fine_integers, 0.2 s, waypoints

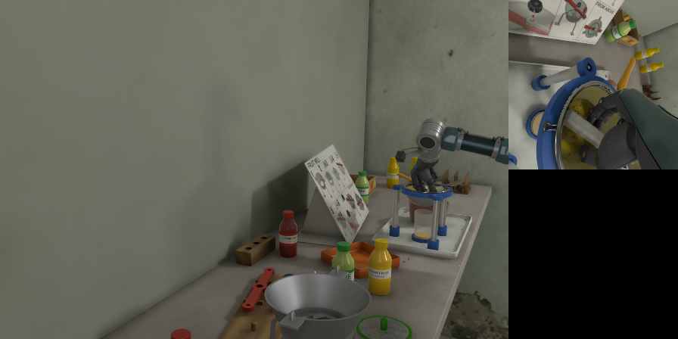R 662 -99 146, -16 -34 -93, 99 -7 -15, 28, tips 15 25 124, 23 69 125, 7 68 125, -10 40 66, -21 39 59. Base. Camera -640 843 540, 94 -27 -20, -28 -96 -1
66213,-9863,14609,21383,20382,-5417,2820,1511,2513,12427,2332,6874,12506,672,6791,12516,-980,4025,6575,-2142,3872,5927,0,0,0

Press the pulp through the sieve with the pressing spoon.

66175,-9827,14722,21450,20424,-5291,2126,1512,2899,12427,2332,6487,12505,672,6308,12515,-987,4025,6516,-2101,3883,5918,-1,-5,-7
